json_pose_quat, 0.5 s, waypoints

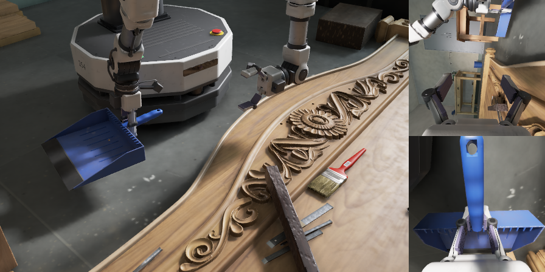R 293 -283 104, -1 -7 -100, 100 -8 0, 20. L 484 -19 218, -1 -100 1, -3 -1 -100, 96. Camera 1189 -720 777, -63 51 -58, 63 78 -1
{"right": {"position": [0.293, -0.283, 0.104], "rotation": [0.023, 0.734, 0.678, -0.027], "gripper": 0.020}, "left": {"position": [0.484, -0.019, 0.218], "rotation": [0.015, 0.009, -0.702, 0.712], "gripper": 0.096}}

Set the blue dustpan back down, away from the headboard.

{"right": {"position": [0.279, -0.289, 0.032], "rotation": [0.018, 0.740, 0.672, -0.025], "gripper": 0.000}, "left": {"position": [0.485, -0.020, 0.218], "rotation": [0.015, 0.009, -0.701, 0.712]}}
